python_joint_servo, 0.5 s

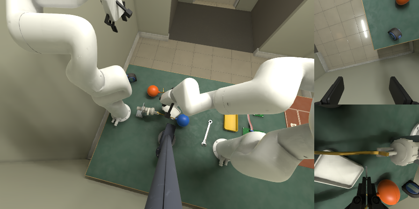R joints 63 0 12 152 35 10 -146, 188 77 81, -1 35 -94, -12 93 35, 2. L joints -42 -10 21 117 8 71 -123, 477 462 289, 5 -7 -100, -99 14 -6, 89. Camera -106 20 783, 36 13 -92, 34 -94 0
right.servo_j([1.099, 0.002, 0.209, 2.648, 0.610, 0.176, -2.542])
right.gripper.move(0.002)
left.servo_j([-0.736, -0.167, 0.361, 2.040, 0.145, 1.242, -2.139])
left.gripper.move(0.089)

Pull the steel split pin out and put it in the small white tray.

right.servo_j([1.021, 0.005, 0.190, 2.725, 0.033, 0.191, -2.077])
right.gripper.move(0.000)
